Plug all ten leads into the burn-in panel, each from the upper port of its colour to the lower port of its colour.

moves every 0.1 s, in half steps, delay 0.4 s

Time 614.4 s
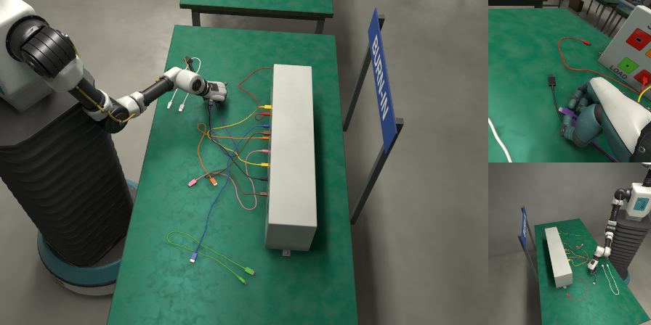C555 R477831559491596528596500529006t518530607i519556608m506544574r490541566l478539559e398773485

R498500500t501508497i501495497
Rt501506498i501495498m500500497r500500497l501501497
R506498498t500506498i500496499m500500497r500500497
R516496495t500505499i500496499m500500497r500500497l500500498
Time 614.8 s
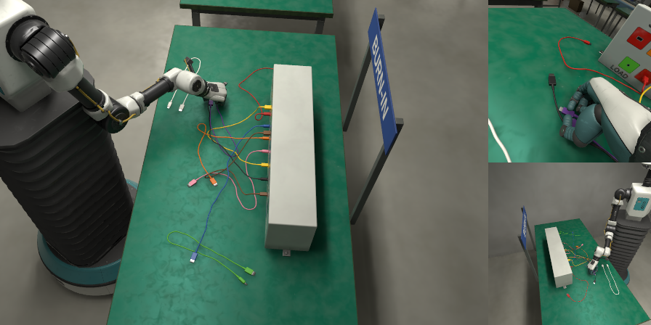C555 R477831559491596528596500529002t518531606i519552607m506544574r490541566l478539559e398773486

R527496489t500506498i501495499m500500497r500500497l500500498
R531498488t500506498i501495498m500500497r500500497l500500498
R533498488t500507497i501495497m500500497l500501498
R531498488i501495497m500500497r500501497l500501498
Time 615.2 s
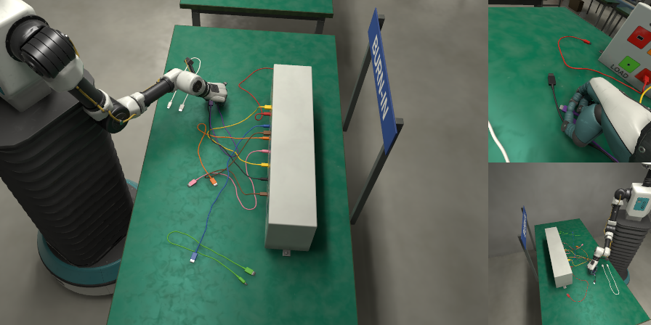C555 R478832559491596528596500529000t518537605i520548605m506544570r490541562l479540556e398773486

R531498488m500500497l500501498
R531498490l500501498
R522498493m500501498r499501499
hold
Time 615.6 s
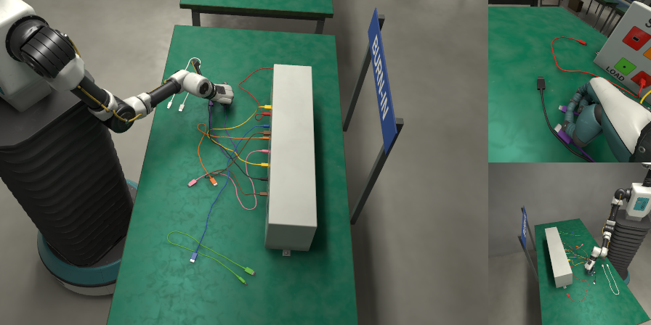C555 R483831557491596528596500529000t518537605i520548606m507544567r490541559l479540554e403772485

Rr499501499
R498498500r500501499
Ri501494497
R498496500
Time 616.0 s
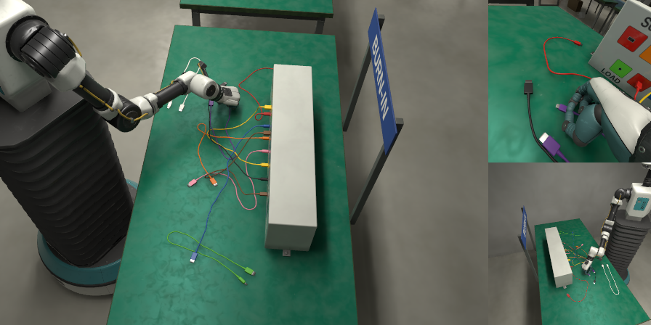C555 R490831554491596528596500529000t518537605i520548606m507545563r490542557l478542551e408770485

R498486500t501507497
R498470500
R500446496t500504498i500499498m500500502r500499502l500499501
R501432490t500502500i499505500m500499504r500499503l501498505
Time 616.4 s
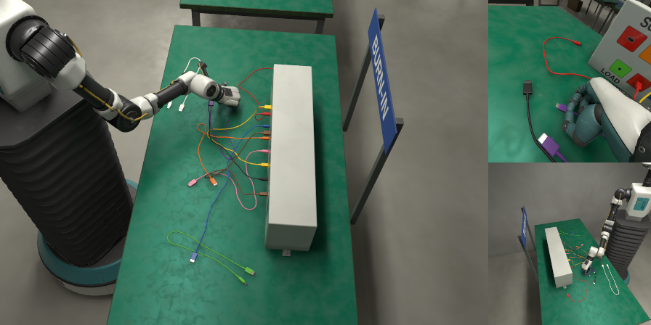C555 R490831554491596528596500529000t518537605i520547606m507545563r490543556l478542551e408770485

R505422476t500491501i498518501m500499509r500498508
R508428466t500490501i498517501m500499506r500499505l501498507
R508466468
R503508478t500496500m500500504r500500502l500499502
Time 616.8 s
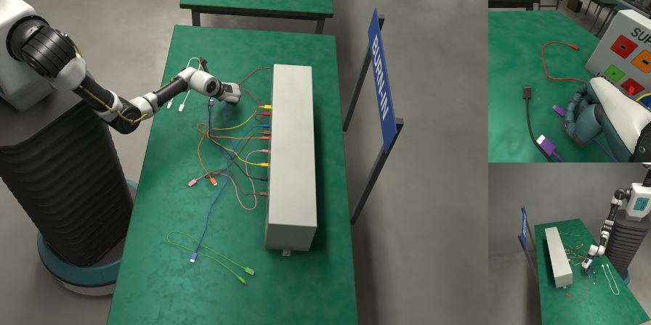C555 R490825554492596528596500529000t518537605i520548607m507545564r490542557l478541552e408771483

R501518490r500500502l500500501
Rr500500502
Rr500500502
R498498500
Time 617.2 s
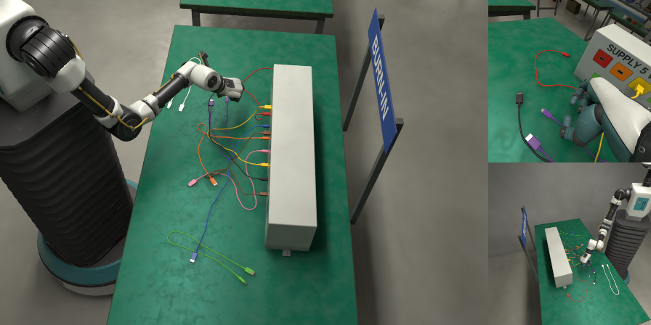C555 R492815548491596528596500529011t517528606i518566607m507544571r490541563l479539559e410771476

hold
R498506506500506500500
R495520516500514500500
R490538528500522500500
R486550537500528498500
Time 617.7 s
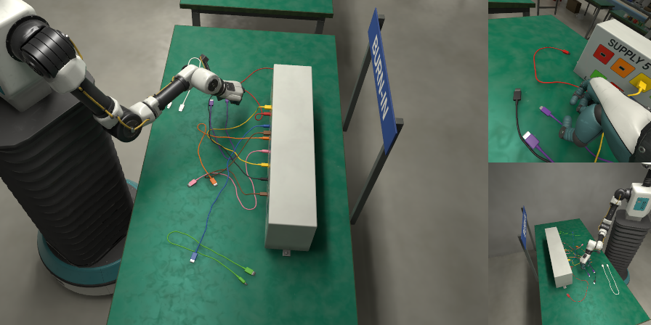C555 R492817547491596528596500529012t518528606i518566607m507544574r490541566l479539559e410771475

R486550537500526498500
R488542527500520498500
R495532514
R498528504500504500500
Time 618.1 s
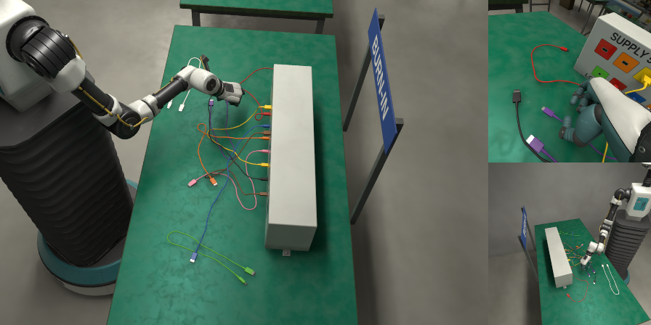C555 R492822550493596529598501521012t518528606i518566607m507544574r490541566l479539559e408772480

R498518498
R496508498
R496506498
hold
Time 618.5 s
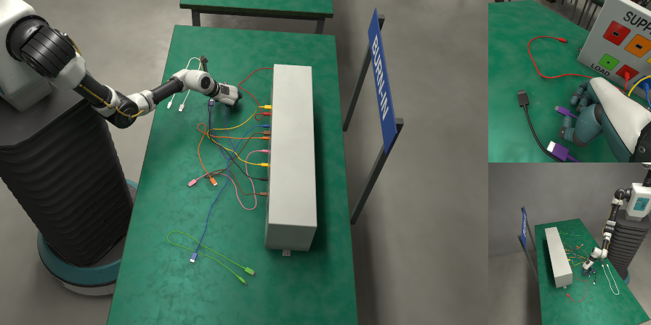C555 R490831556498596529600500507012t518528606i518566607m507544574r490541566l479539559e405770489

Rt499499501i499501501
Rt499504501i500496501
hold
Rt500504501i501495501
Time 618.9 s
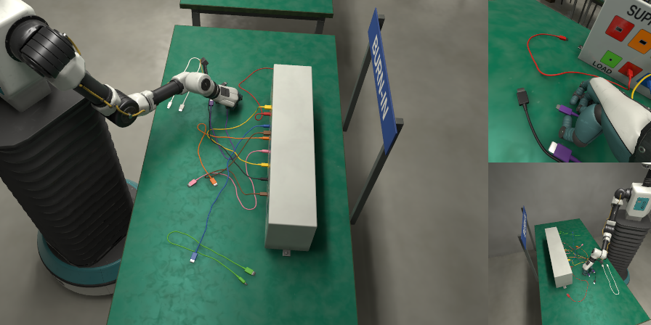C555 R490833556498595530600500507012t518528606i518566607m507544574r490541566l479539559e406770489

Rt500503500i501495500
Rt500503500i501495500
Ri500495500
Rt499497500i500495500
Ri500495500
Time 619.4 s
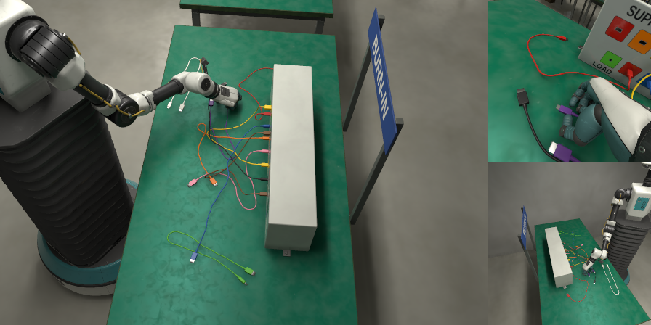C555 R490833556498595530600499507008t518530606i518562608m507544574r490541566l479539559e406770489

Rt500503499i500497499
Rt501513496i502492495m500500497r500500498l500501498
Rt502520491i503487491r500500497l501500497
Rt502520490i503484489m500500497l501501497
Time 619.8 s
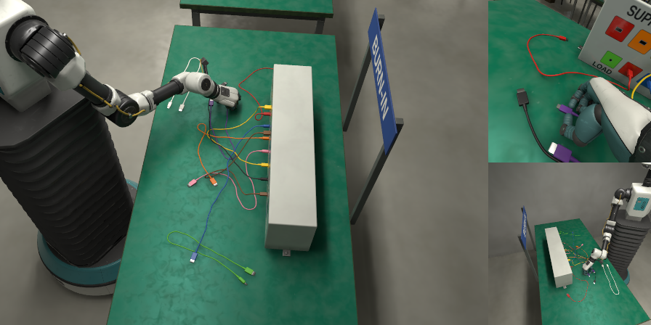C555 R490833556499595530600499507004t518531606i519557607m507544574r490541566l479539559e406770489

R496502500t502520489i504482488m500500497r500500497l501501497
R496490500m500500497r500500497
R498474498500502500500t502520488i504481487m500500497l500500498
R506446496500506500500t502518489i504483488m500500497r500500497l500500498
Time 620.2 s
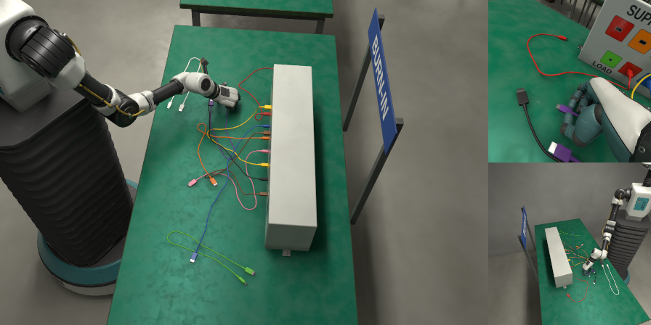C555 R490833556499595530600499507002t518533606i519557607m507544571r490541564l479539557e406770489

R514424493500512500500t501514492i503486491m500500497l500500498
R531408486500522500500t500509495i502490494m500500497r500501497l500501498
R545402478500532500500m500500497r500501497l500501498
R552402469500538500500t500511494i502489493
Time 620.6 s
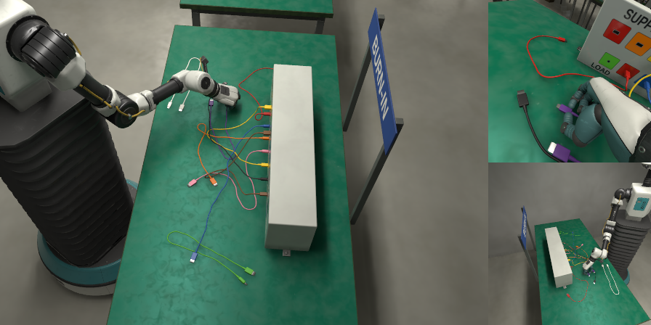C555 R490830555499596530600500506001t518534606i518557608m507544568r490540561l479540555e405770489

R548408463500538500500t501513493i503487492m500501498r499501498l500501499
R539424446498540500500t501515491i503485490l500501499
R532436434498540500500t502517490i504483489r499502499
R523452419498540500500t502519488i504482487
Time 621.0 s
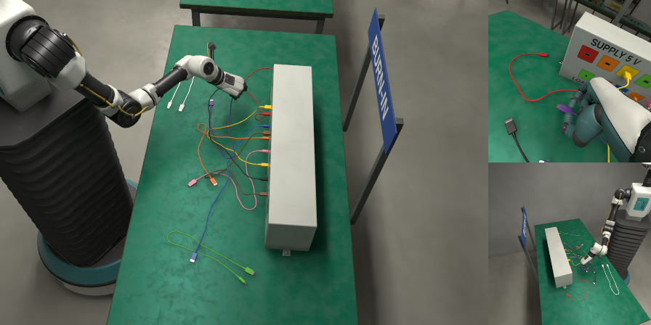C555 R496815553503595530600500492002t518534606i518557608m507544565r490541557l479541552e408769488

R517460409498540500500t502520487i504481486r500501500
R514470401500542500500t502518489i504482488
R510478396500540500500t502519488i504482487
R506486390498540500500t502520488i504481486
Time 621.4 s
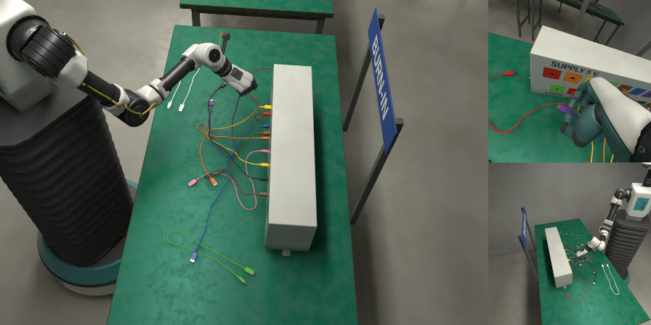C555 R506798540512595527592500461002t518534606i519557608m507545563r490543556l478542551e415767487

R504488386498540500500t501518488i504482487
R502492386498540500500t501516490i503484489
R500498386500538502500t501514491i503486490
R496504384500538502500t500512493i502487492
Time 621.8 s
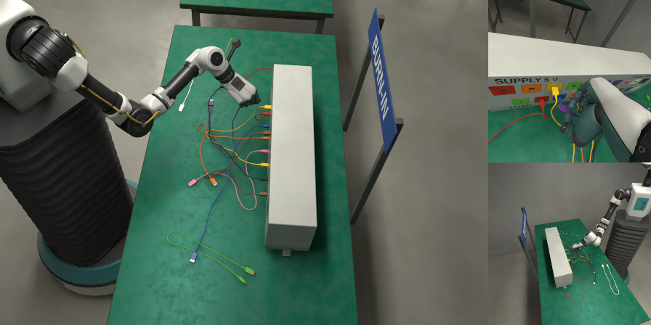C555 R510793520519595523577500437002t518534607i518557608m507545563r490543556l478542551e419767477

R494506386498536500500t500508495i501490494m500501499
R490510387498534500500
R488516385498532500500
R486522387500530500500
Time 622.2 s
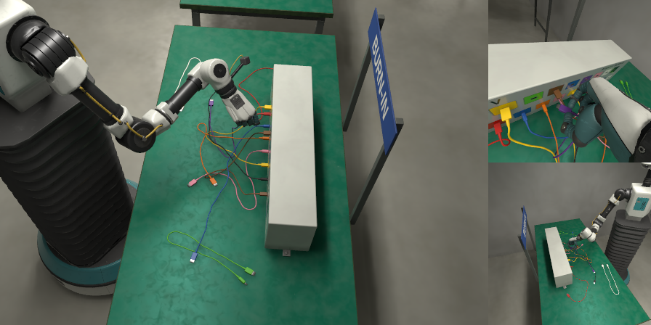C555 R511793496524596517557501418002t518534606i519557608m507545563r490543556l478542551e423766461

R484526389500528500500m500499501
R482530393500526502500
R478534391498526502500
R476538394498524500500t500510495i502489493
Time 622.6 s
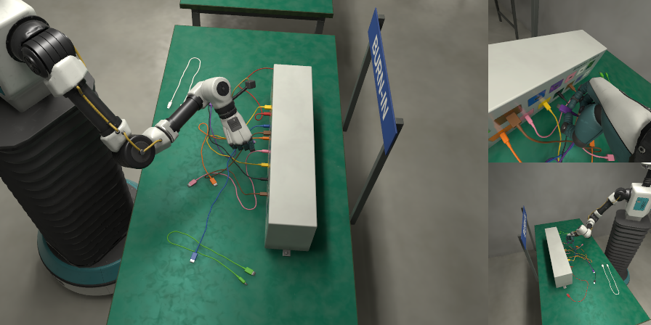C555 R509796472528596511536500407002t518534606i518557609m507546562r490543556l478542551e425759440

R476542396500522500500t501512494i503487492
R476542398500520500500t501511494i503488492
R474542398500520500500t501512494
R474542396500520500500t501511494
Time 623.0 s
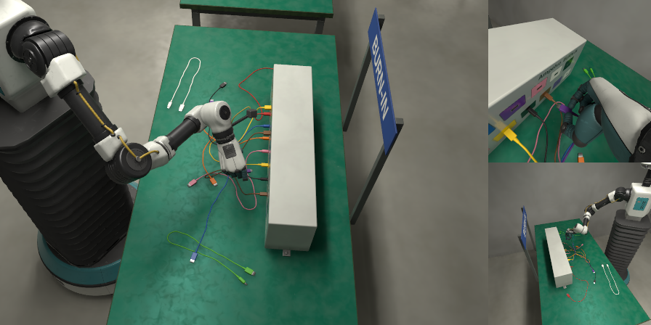C555 R506803450529596505518500402002t518534606i518557609m507545563r490543556l478542551e427746421

R479540407500520500500t501512494
R502532456498514500500t500514492i503486490
R525526515498508502500t501516491i504484489
R537518554500504502500t500514492i503486490
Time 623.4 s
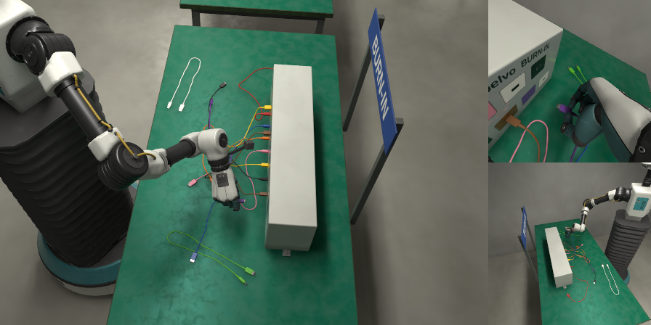C555 R501813428529596502504500400002t518534607i518557608m507545563r490543556l478542551e428732410

R535512558t501516491i503484489
R526506545t501515491i504485489
Rt500511494i502489492m500501499r500501499
Rt500509495i502490494
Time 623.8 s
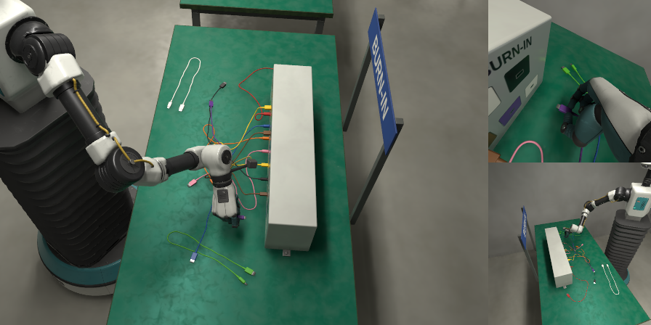C555 R503820422529596499495500400002t518534606i518557608m507545563r490543556l478542551e425738411

hold
hold
hold
hold
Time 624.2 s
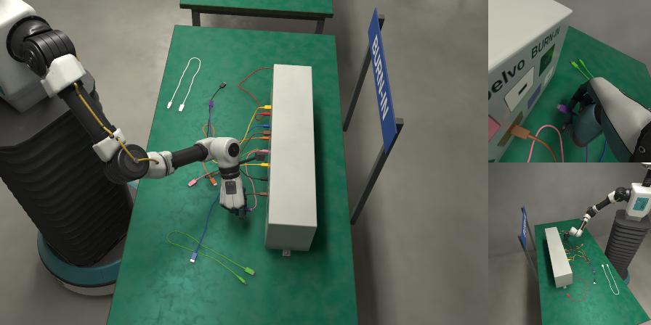C555 R507822429528596499495500400002t518534606i518557608m507545562r490544555l478542551e425750423

R500496504
R500494504
hold
hold
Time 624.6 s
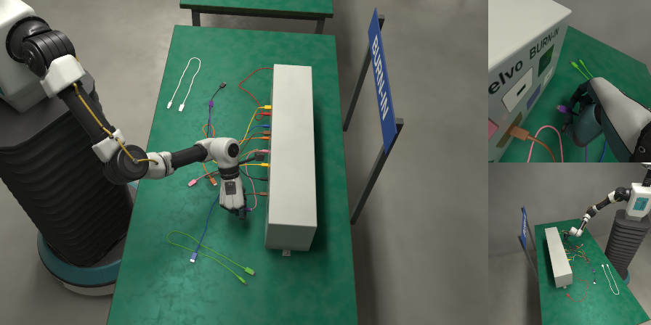C555 R507822429529596499495500400002t518534606i519557608m507546562r490544555l478542551e424750423

hold
R510498503498502494500
R522500501497504486500
R528502504495504482500
R528500502495504480500
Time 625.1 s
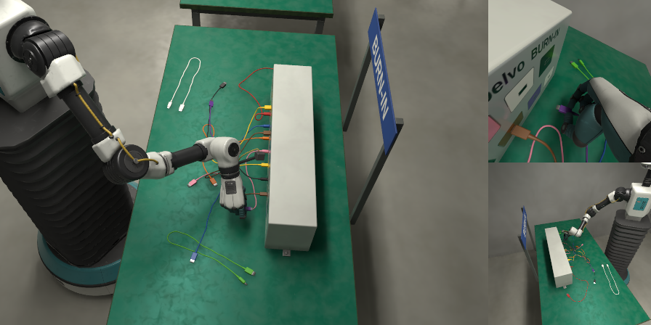C555 R507821429529596499495500400002t518534606i519557608m507546562r490544555l478542551e425750423

R528500502495504480500
R526500501497504482500
R522498503497502486500
R514498501
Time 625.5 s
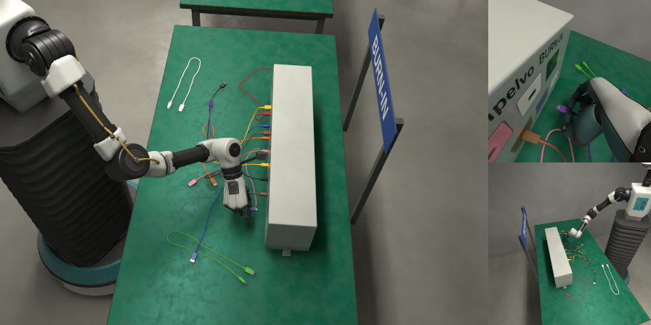C555 R511822429536593496493499400002t518534606i519557608m507546562r490544555l478542551e424753426

hold
hold
hold
hold
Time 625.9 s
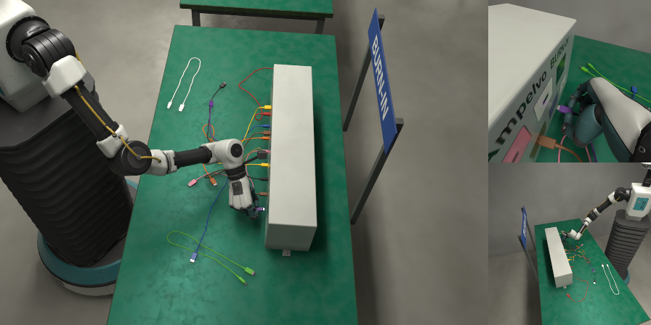C555 R517822429547588493490498401002t518534606i519557608m507546562r490544555l478542551e425756432

hold
R500494502
Rt501508496m500499501r500499500
R502494500
R502496500
R502496500
R502496502
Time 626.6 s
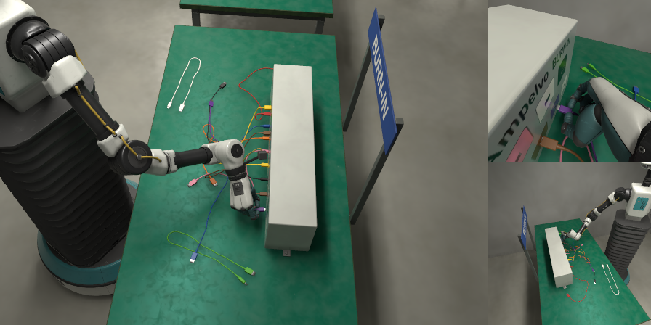C555 R518822429548588493490497401002t518534606i519557608m507546562r490544555l478542551e425756433

hold
Rt502511494i502488492
Rt502513494i502487491
Rt502515492i503485489
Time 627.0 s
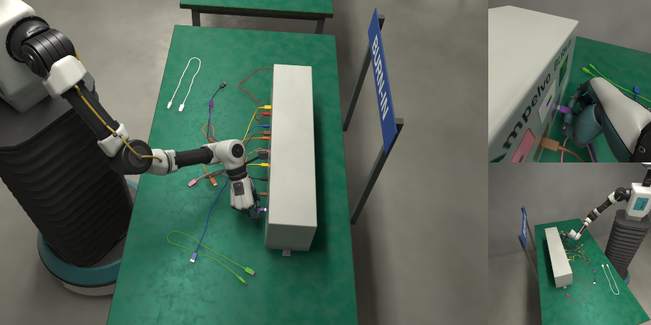C555 R519822429548588493490497401002t518534606i519557608m507545563r490543555l478542551e425756433

Rt503517491i504483488
R502496500502500498500t503520488i504481485
R502496500508500498500
R502494500504500500500
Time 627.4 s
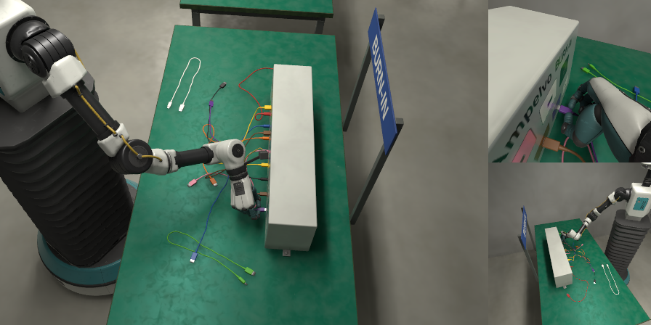C555 R519822429548588493490497401002t518534606i519557608m507545563r490543555l478542551e425756433

R502494500490500503500
R502496502486500505500
R502496504498500504500
R502496504506500502500
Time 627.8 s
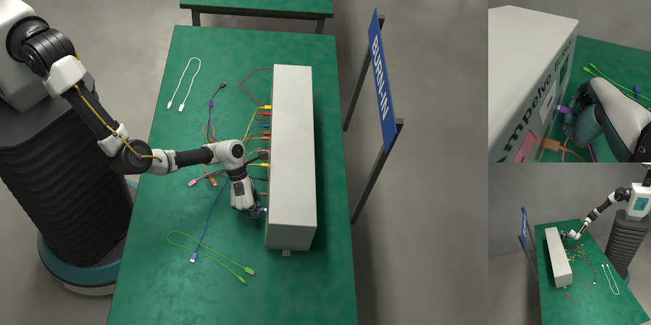C555 R519822429548587494490499400002t517534607i518557608m507545563r490543555l478542551e425756432

hold
hold
R502492502508500506500
R502490502511500513500
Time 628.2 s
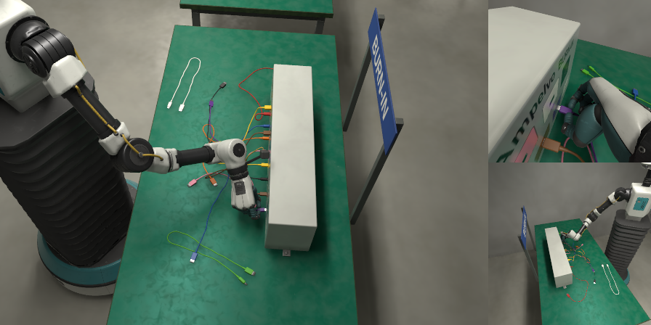C555 R519822429546588491490495401002t517534607i518557608m507545563r490543555l478542551e426756435

R504488500497500518500
R504490502485500517500
R504492504495500516500
R504492502511500511500
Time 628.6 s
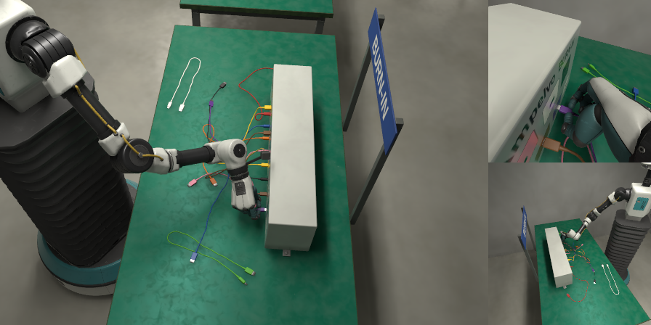C555 R519822429544589494490499400002t517534607i518557608m507545563r490543555l478542551e426755434

R504492500510500507500
R504494502500500504500
R504496504494500502500
hold
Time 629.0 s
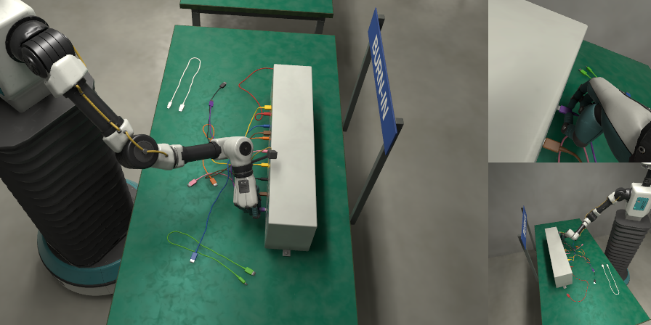C555 R519821429534594492490495401002t517534607i518557608m507545563r490543555l478542551e430755437

hold
hold
R504494502494494502500
R504492502492490506500
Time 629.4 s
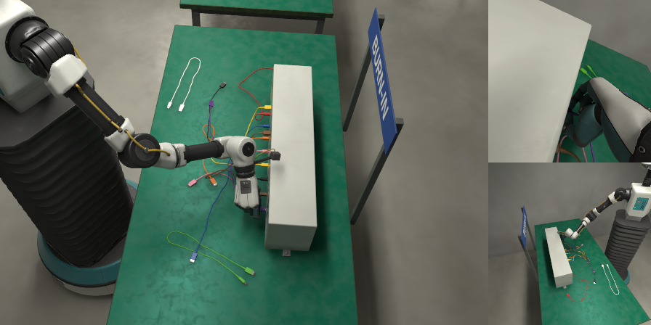C555 R519821428530595494490497401002t517534607i518557608m507545563r490543555l478542551e431754437

R504492502501496510500
R504492504513506511500
R504494506506512504500
R504496506494512496500
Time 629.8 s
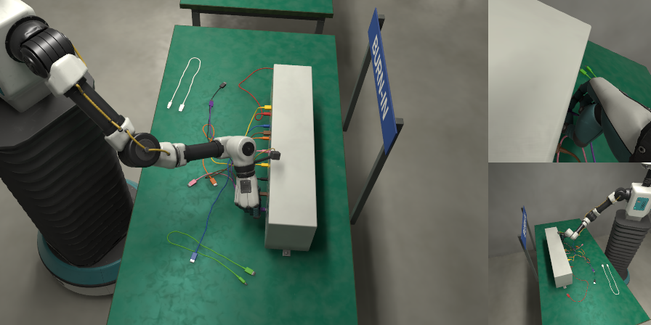C555 R519821428530595493490496401002t517534607i518557608m507545563r490543555l478542551e431754438

R502500506499508486500
R502500502511500481500
R500498498505492488500
R500496498490488497500
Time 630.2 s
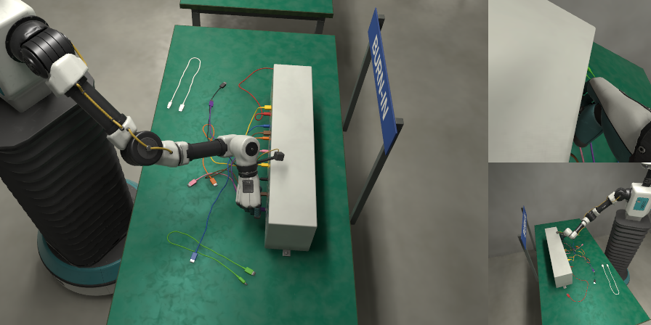C555 R519820428524597495491498400002t517534607i518557608m507545563r490543555l478542551e433753439

R502494502490494505500
R502494504499500510500
hold
hold
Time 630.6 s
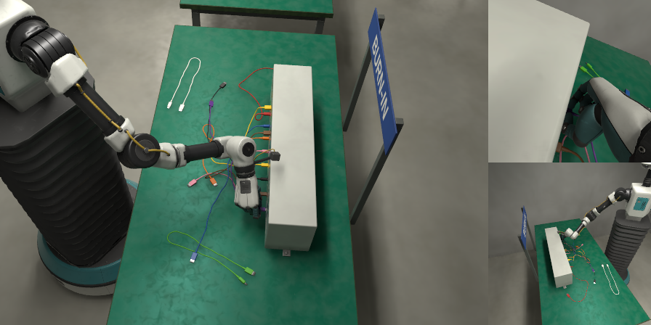C555 R519821429533594496489500401002t517534607i518557608m507545563r490543555l478542551e430753436

hold
R502496502504500500500
R502496500506500500500
R504496500498500498500
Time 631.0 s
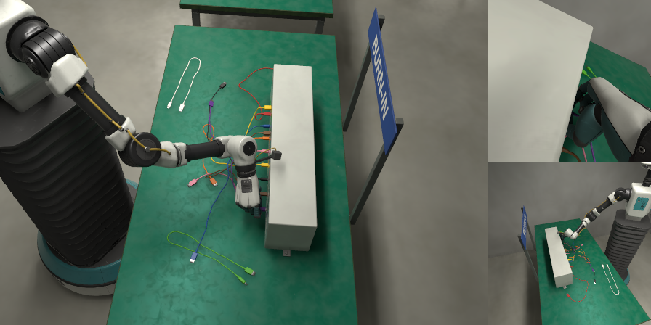C555 R519821429529596494491496400002t517534607i518557608m507545563r490543555l478542551e431754438

R504496502490502495500
R504496506494502498500
R504494504502500500500
hold
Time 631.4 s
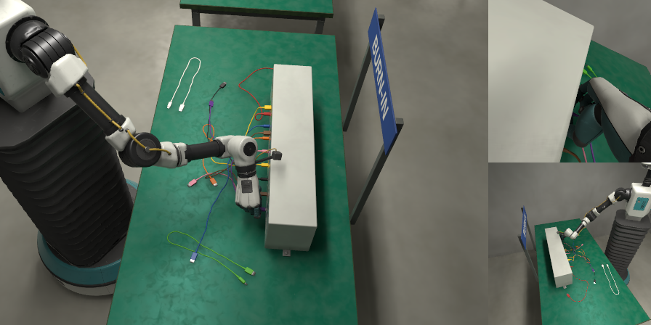C555 R519821429529596496491498400002t517534607i518557608m507545563r490543555l478542551e431753437

hold
hold
R502496502t505520487i504481486
R500496502t504516491i503485490
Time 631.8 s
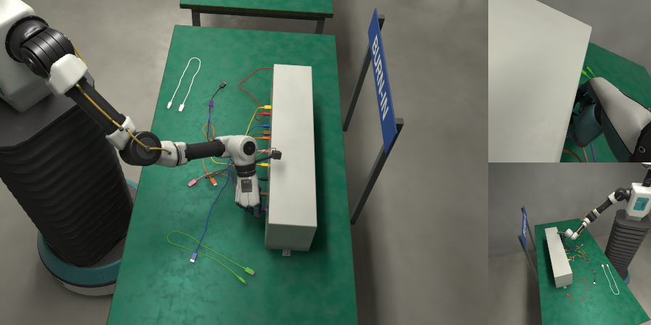C555 R519821429530595493490495401002t517534607i518557608m507545563r490543555l478542551e431754439

Rt501506497i501495497
Rt499499500i499501500
Rt499496501i499503500
Rt500494501i499505500
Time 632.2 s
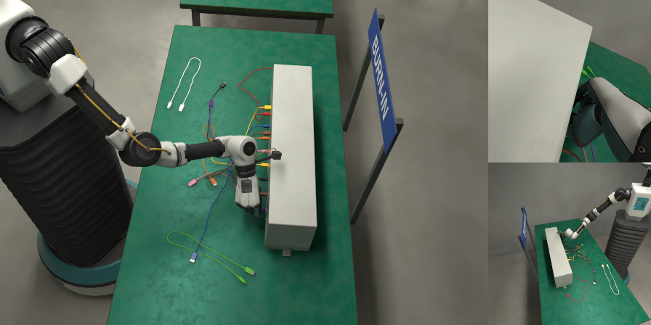C555 R519821429529595494490496401002t517534607i519557608m507545563r490543555l478542551e431754438

Rt500496500i499507500m500499505r500498504l500498504
Rt501499499m500498507r500499503l500499503
Rm499499509r500498507l501498506
R496498502r500499504
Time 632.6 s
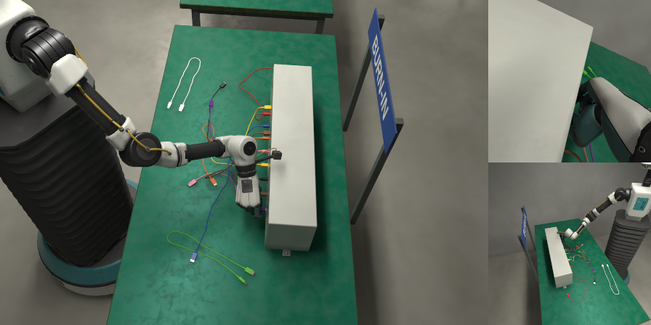C555 R520820429530595494491496401005t516532607i518558608m507545563r490543555l478542551e431754438

R490500501502498500500m500501504l500500503
R484500501504494498500r500500502l500500502
R482500501506494498500m500500502r500500502
R484500501506494498500r500500502l501499502
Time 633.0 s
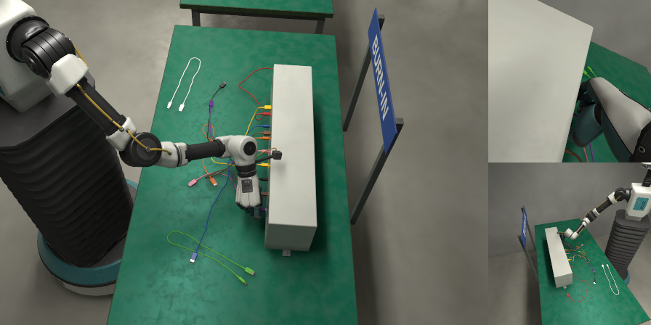C555 R520820429530595494491496401009t517530606i517565608m506543571r490541561l478540555e431754438

R488500503r500500502
Rr500500502
R498496502
hold
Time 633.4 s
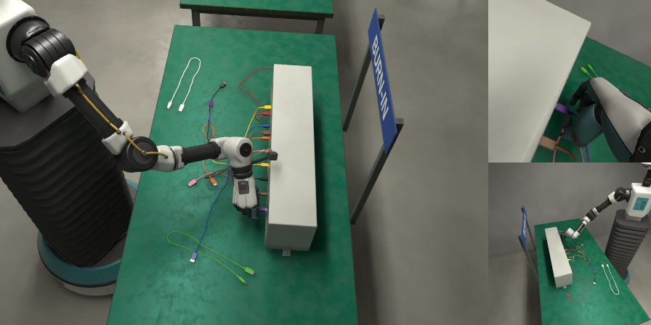C555 R517821429530595497493499400010t517530606i517565608m506544574r490540563l478540558e429753433

hold
R498496502500506500500
R498496502500510500500
R498496502500512500500
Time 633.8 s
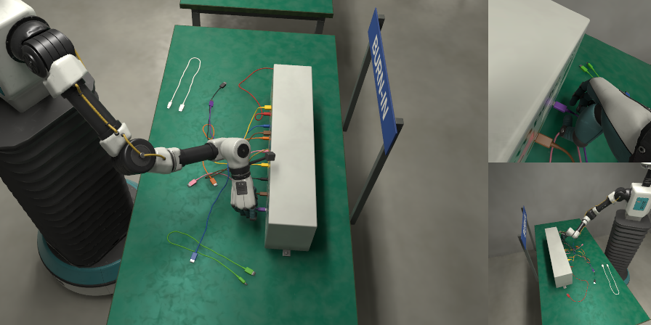C555 R516822429531595499495500400009t517530606i517565608m506543574r490540566l479539559e428753431

R498496502500510500500
hold
hold
hold
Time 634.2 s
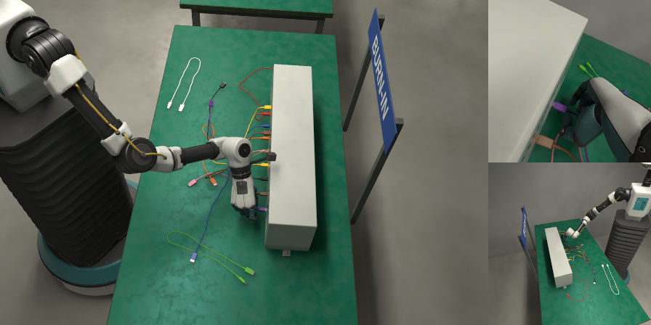C555 R516822429531595497490500400009t517530606i517565608m506543574r490540566l479539559e429753432

Rt500505500i501494499
hold
Ri501495500
Ri500495500
Rt500501500i500495500
